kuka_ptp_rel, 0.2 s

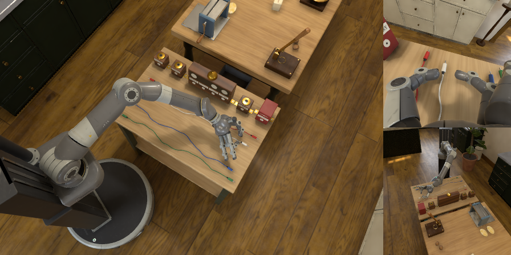R joints -16 76 -39 71 147 -30 19, 807 -286 46, 33 -76 -55, -86 -49 16, 32, tips 0 -29 158, 30 125 157, 0 27 160, -30 125 157. Torso joints 736. Camera 310 -525 1466, 22 29 -93, 81 -59 0

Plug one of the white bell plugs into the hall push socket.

PTP_REL {A1 3.82, A2 1.44, A3 3.75, A4 -3.80, A5 -5.02, A6 -1.68, A7 2.90}
GRIP(25.8)
SET_thumb({thumb_x 0.0, thumb_y 0.9, thumb_z 0.0})
SET_middle({middle_x 0.0, middle_y -4.0, middle_z 0.0})
